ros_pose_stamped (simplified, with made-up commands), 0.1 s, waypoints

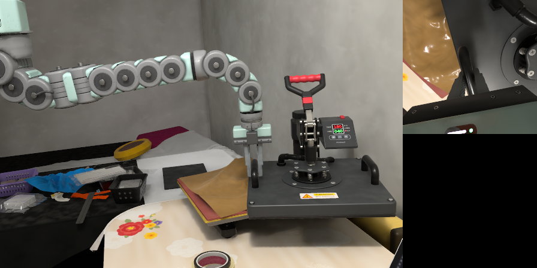R 795 -155 955, 2 1 -100, 94 -33 1, 21. Base. Camera 422 -1310 1382, 18 95 -24, 98 -20 -8
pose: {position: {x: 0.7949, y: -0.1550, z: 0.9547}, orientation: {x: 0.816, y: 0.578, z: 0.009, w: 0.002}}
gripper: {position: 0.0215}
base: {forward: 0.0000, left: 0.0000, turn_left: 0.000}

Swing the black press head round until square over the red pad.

pose: {position: {x: 0.7893, y: -0.1451, z: 0.9547}, orientation: {x: 0.816, y: 0.579, z: 0.008, w: 0.002}}
gripper: {position: 0.0154}
